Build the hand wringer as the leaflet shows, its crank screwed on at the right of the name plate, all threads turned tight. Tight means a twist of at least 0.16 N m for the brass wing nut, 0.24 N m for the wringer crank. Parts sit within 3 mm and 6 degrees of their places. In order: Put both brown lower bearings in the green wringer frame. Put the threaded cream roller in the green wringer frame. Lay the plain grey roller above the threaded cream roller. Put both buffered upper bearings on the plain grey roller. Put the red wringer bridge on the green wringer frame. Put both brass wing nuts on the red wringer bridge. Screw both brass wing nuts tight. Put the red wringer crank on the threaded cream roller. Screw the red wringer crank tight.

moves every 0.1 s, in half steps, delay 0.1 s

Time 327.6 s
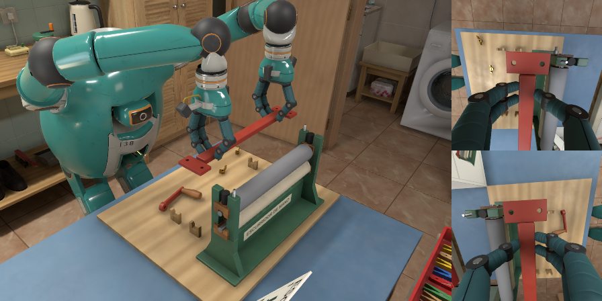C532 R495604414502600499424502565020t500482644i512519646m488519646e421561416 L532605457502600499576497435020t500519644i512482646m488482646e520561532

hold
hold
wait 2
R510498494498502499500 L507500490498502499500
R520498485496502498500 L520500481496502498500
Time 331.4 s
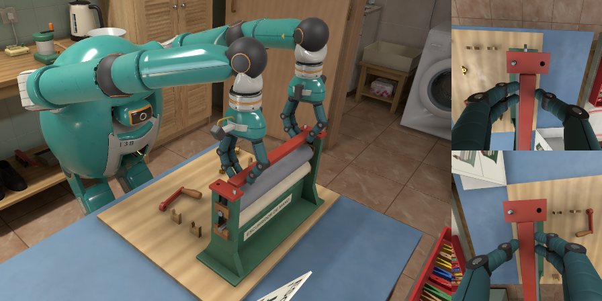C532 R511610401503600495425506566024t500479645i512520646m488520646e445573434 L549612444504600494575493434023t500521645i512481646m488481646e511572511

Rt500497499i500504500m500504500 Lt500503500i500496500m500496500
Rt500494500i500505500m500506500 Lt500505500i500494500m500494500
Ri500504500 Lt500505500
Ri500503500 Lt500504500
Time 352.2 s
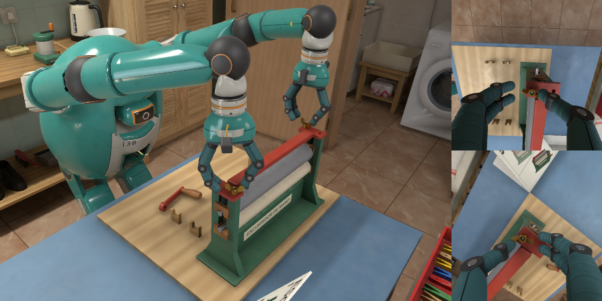C532 R505606388507600496400507501037t500473645i512527646m488527646e435570419 L551608458500600501576501435036t500527645i512473646m488473646e516568521

R456500477 L449500509
R452500503 L467500537
R460500532 L491500551
R488500548 L524500543
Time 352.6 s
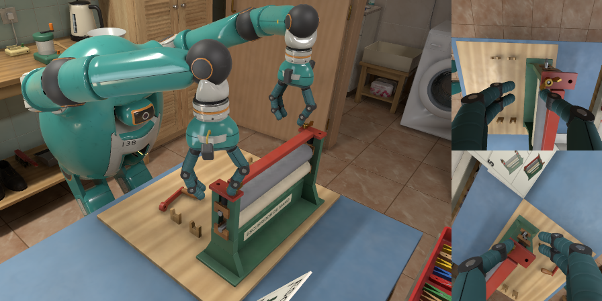C532 R497606385507600495400507501039t500470646i512527646m488527646e427569412 L543608461501600500576500435039t500529646i512473646m488473646e519566528

R519498549t500502500 L546500524
R544500528 L550500493
R554500499 L540500464
R538502467 L509502449t500501500
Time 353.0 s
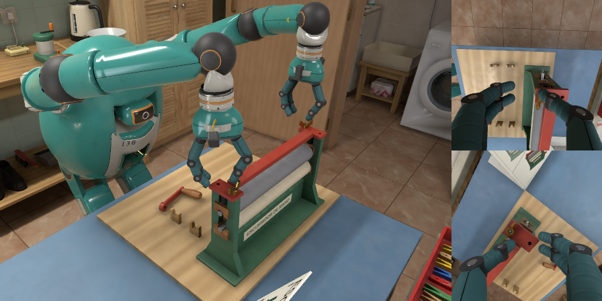C532 R501606392507600495400507501036t500473645i512527646m488527646e426568412 L552607463500600500576500435036t500527646i512473646m488473646e521567531

R515502450 L479502452
R488500456t500498500 L462500473t500502499
R471500473 L459498498
R467500486t500499500 L468498516
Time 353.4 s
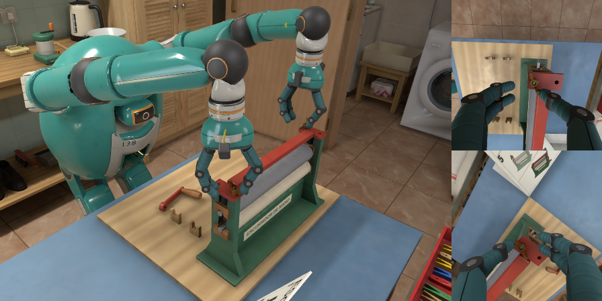C532 R503606384507600495400507501038t500471645i512527646m488527646e437571420 L548608456500600501576500435038t500529645i512473646m488473646e515568520

R471500500 L480500519t500499500
R483500503 L489500513t500498500
Rt500503500 Lt500497500
R497500501t500505499 Lt500496500
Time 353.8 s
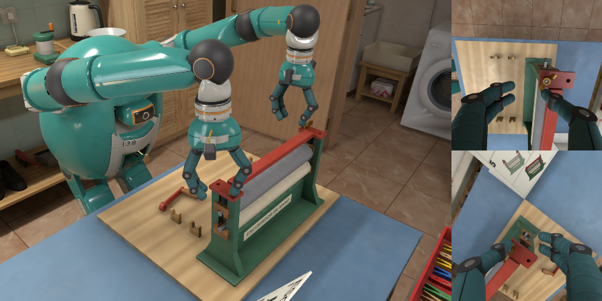C532 R499606383507600495400507501042t500468646i512527646m488527646e428569413 L544608458501600500576500435041t500532646i512473646m488473646e519566527

Rt500506499 Lt500495500
Lt500494500
R495500502t500507499 L497500505
R494500504t500507499 L497500512t500494499
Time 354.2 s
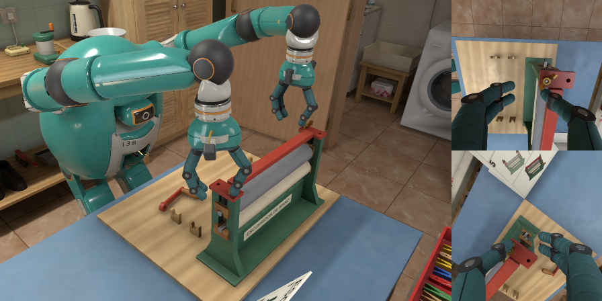C532 R499606383507600495400507501041t500469646i512527646m488527646e428569413 L544608458500600500576500435040t500530646i512473646m488473646e519566527

R491500505t500508499 L498500514t500494499
R491500505t500508499 L498500514
Lt500493498
R494500504t500510498 Lt500492498
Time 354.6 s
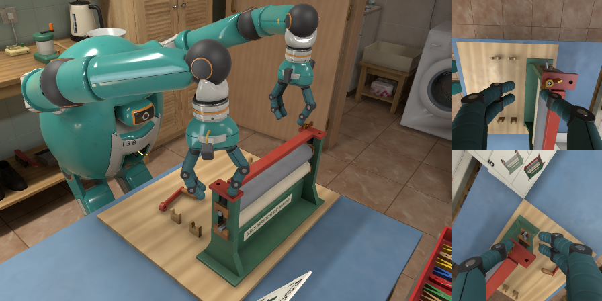C532 R498606384507600495400507501041t500469646i512527646m488527646e426569412 L544608460500600500575500434040t500531646i512473646m488473646e520566530

hold
Rt500511498 Lt500491498
hold
R496498503t500511497 L500500504t500490498
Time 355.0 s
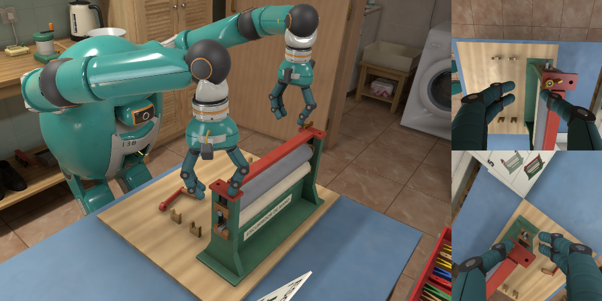C532 R498606384507600495400508502040t500470646i512527646m488527646e426569412 L544608460500600500575500434040t500531646i512473646m488473646e520566530

R497496501t500511497 L501498503
R499488497t500511497 L497490501t500490497
R501478498500500500500 L494484499502502501500t500492497i500499500m500499500
R502472501 L485488495501510503500
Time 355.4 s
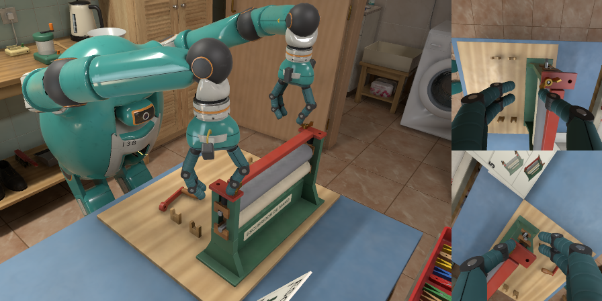C532 R498605383507600495400507502035t500475645i512527646m488527646e427569413 L543607460500600500575500434035t500525645i512473646m488473646e519566529

R503474499t500502499 L472504489502520505500t500502500
R504482497t500494501 L455526487503532508500t500506502m500499500
R501488498t500492502 L440546487504542511500t500507502
R500494500t500493502 L427560485503550512500e508520497
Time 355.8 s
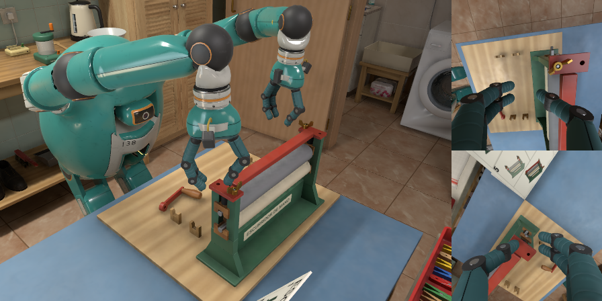C532 R498600383507600495400507502032t500478644i512527646m488527646e431567416 L536609458496600502562505421036t500525644i512472646m488472647e519566527

L419572483502556514500
L417576484501558516500
L417578484500556518500
Rt500499500 L417578482499556520500
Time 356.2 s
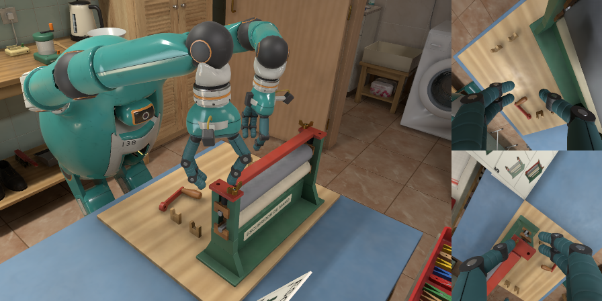C532 R498600383507600495400507502037t500473645i512527646m488527646e431567417 L518624454487599507524510403039t500528645i512472646m488472647e520572525

L419576483498556519500
L417576484495556520500
L419574483495554520500
L427568485495550520500
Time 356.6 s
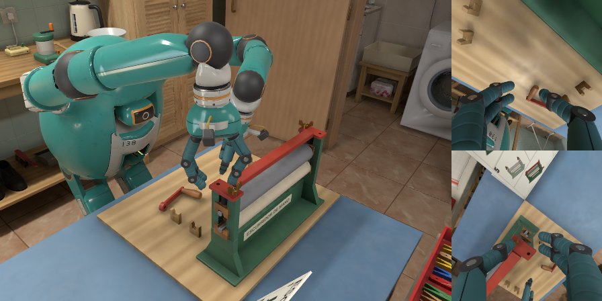C532 R498600383507600495400507502038t500472645i512527646m488527646e431567417 L500641451477596512481508402039t500528645i512472646m488472647e520583519

L437558488494542517500
L455542492495530511500
L472526493497518507500
L487514496498508504500
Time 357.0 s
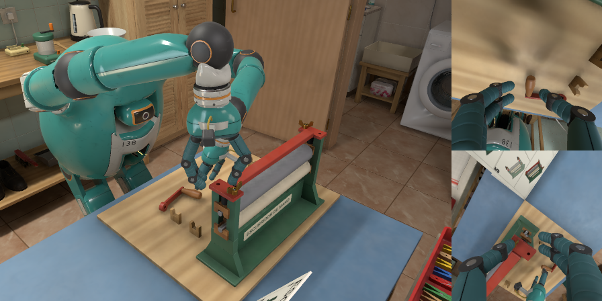C532 R498600383507600495400507502038t500472645i512527646m488527646e431567417 L487652448471594516454501411039t500528645i512472646m488472647e518593513

hold
L500500500500500500500
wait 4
L501500503
hold
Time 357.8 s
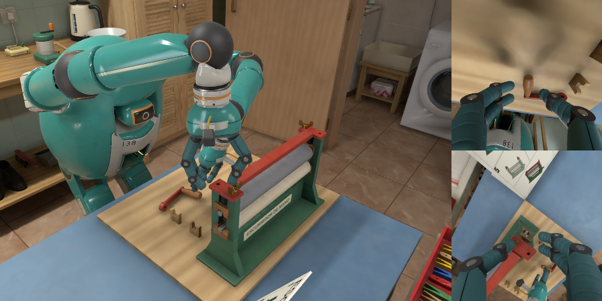C532 R498600383507600495400507502038t500472645i512527646m488527646e431567417 L486653448470594517452500412039t500528645i512472646m488472647e517594512

hold
hold
L496506500
L491514500
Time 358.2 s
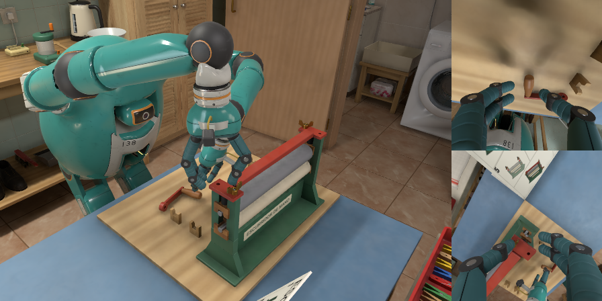C532 R498600383507600495400507502038t500472645i512527646m488527646e431567417 L486653448470594516452500412039t500528645i512472646m488472647e517594513

L488528503
L485536504500498500500
L485538504
L488532506
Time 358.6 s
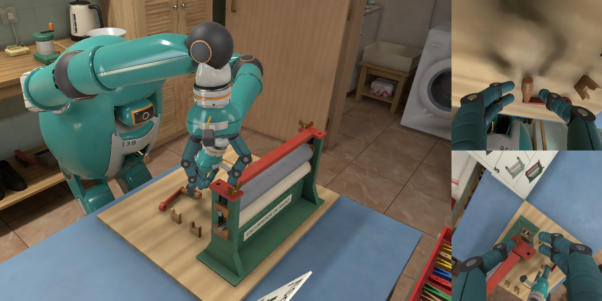C532 R498600383507600495400507502038t500472645i512527646m488527646e431567417 L483659449470594516453501412039t500528645i512472646m488472647e517597512

L493522505
L496512503
hold
L500502500
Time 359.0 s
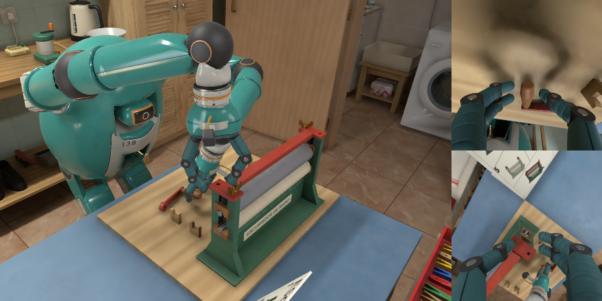C532 R498600383507600495400507502038t500472645i512527646m488527646e431567417 L482663450470594516453500412039t500528645i512472646m488472647e518599513

hold
hold
hold
Lt500496500i500504500m500505500
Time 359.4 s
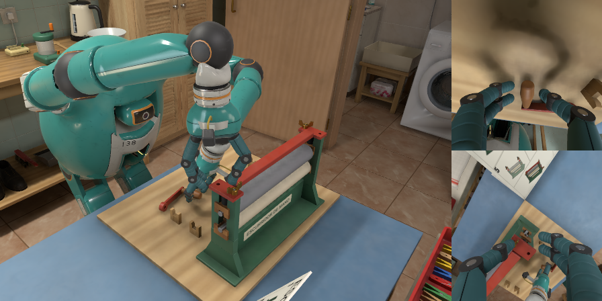C532 R498600383507600495400507502038t500472645i512527646m488527646e431567417 L482663450470594516453501412039t500528645i512472646m488472647e518599513

hold
hold
Lt500496500i500505500m500505500
Lt500496500m500505500
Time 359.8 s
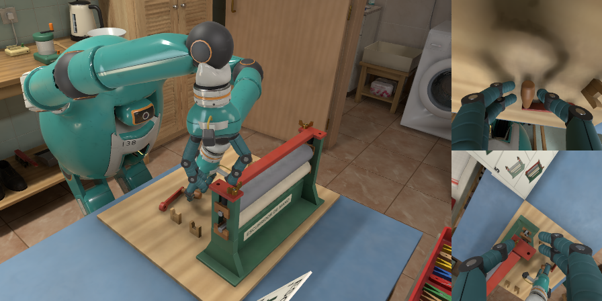C532 R498600383507600495400507502038t500472645i512527646m488527646e431567417 L482663450470594517453501412033t500525645i512473646m488477646e518599513

Lt500496500m500505500
Lt500496500i500505500m500505500
Lt500496501i500506500m500505500
Lt500501500m500505500
